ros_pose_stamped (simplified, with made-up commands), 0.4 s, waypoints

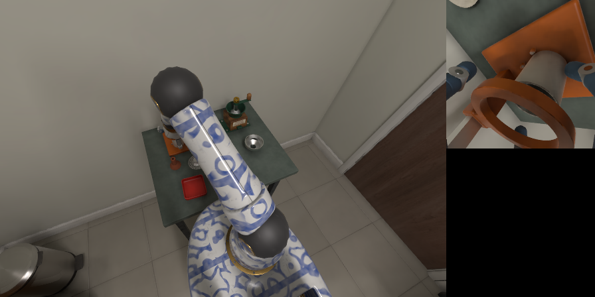R 635 85 68, 49 -1 -87, -42 88 -24, 109, tips 0 -63 147, 54 31 146, -54 31 146. Base. Head -24 55. Camera 6 121 782, 52 -24 -82, -41 -91 0
pose: {position: {x: 0.6352, y: 0.0850, z: 0.0676}, orientation: {x: -0.240, y: 0.937, z: -0.067, w: 0.244}}
gripper: {position: 0.1093}
thumb: {thumb_x: 0.0000, thumb_y: -0.0627, thumb_z: 0.1467}
index: {index_x: 0.0542, index_y: 0.0312, index_z: 0.1462}
middle: {middle_x: -0.0543, middle_y: 0.0313, middle_z: 0.1465}
base: {forward: 0.0000, left: 0.0000, turn_left: 0.000}
head: {pan: -0.427, tilt: 0.958}

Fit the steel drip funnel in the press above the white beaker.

pose: {position: {x: 0.6001, y: 0.0787, z: 0.1345}, orientation: {x: -0.240, y: 0.935, z: -0.070, w: 0.252}}
gripper: {position: 0.1094}
thumb: {thumb_x: 0.0000, thumb_y: -0.0617, thumb_z: 0.1467}
index: {index_x: 0.0542, index_y: 0.0311, index_z: 0.1462}
middle: {middle_x: -0.0533, middle_y: 0.0314, middle_z: 0.1464}
base: {forward: -0.0001, left: 0.0000, turn_left: 0.000}
head: {pan: -0.425, tilt: 0.956}
